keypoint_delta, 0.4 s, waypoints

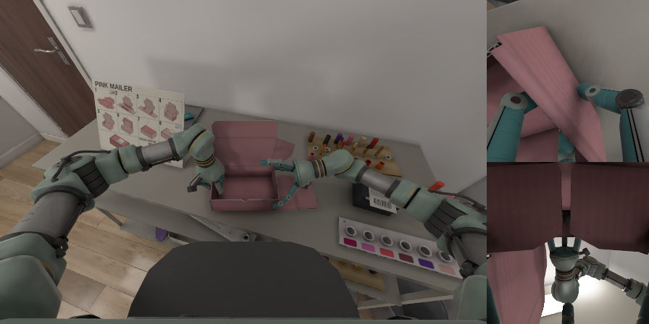R 87 523 377, -95 30 -2, -13 -48 -87, 142, tips 0 -96 137, 80 48 139, -77 45 141. L -99 584 382, 12 99 0, -99 12 -1, 16, tips 0 20 145, 11 -9 143, -10 -9 144. Base. Head 0 49. Camera 615, 0 75 66, 100 0 0

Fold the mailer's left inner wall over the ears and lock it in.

R501501500501501500499497502t499502501i500497501m497501498 L501501500516497500484501500t500484493i485512490m515513490 B499500500 E503499
